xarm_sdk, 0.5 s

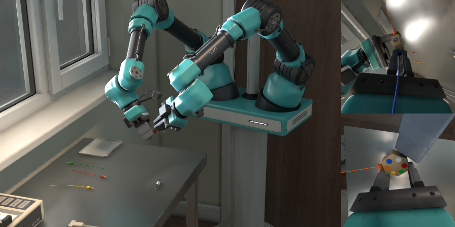R 711 -7 897, -1 64 -77, 87 39 32, 45. L 711 38 942, 0 -76 -65, 56 54 -63, 8. Camera 2128 1088 1611, -77 -55 -34, -57 82 -2
right.set_servo_cartesian([711.3, -7.1, 897.0, 157.7, -33.8, 127.0])
right.set_gripper_position(403)
left.set_servo_cartesian([711.0, 38.5, 941.8, -136.0, 25.1, 156.3])
left.set_gripper_position(74)

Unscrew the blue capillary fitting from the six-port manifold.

right.set_servo_cartesian([711.5, -7.1, 897.1, 157.9, -33.8, 126.8])
right.set_gripper_position(313)
left.set_servo_cartesian([711.8, 47.4, 930.8, -133.8, -20.4, 199.0])
left.set_gripper_position(1)
